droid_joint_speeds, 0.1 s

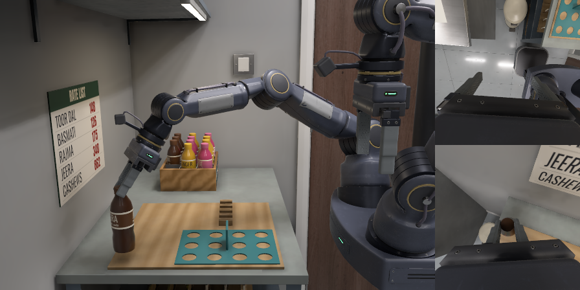R joints -25 69 10 37 -32 51 11, 717 119 188, 51 25 -82, 44 -90 0, 27. L joints -8 -26 -15 104 -27 98 -10, 218 382 335, 0 0 -100, 0 -100 0, 110. Torso joints 535. Base. Camera 437 1048 510, 5 -97 -23, -100 -5 -2

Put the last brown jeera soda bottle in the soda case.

[0.26, -0.26, -0.01, 0.17, 0.06, -0.01, -0.10, 0.84, 0.00, 0.00, 0.00, 0.00, 0.00, 0.00, 0.00, 0.00, 0.000, 0.000, 0.000, 0.00]
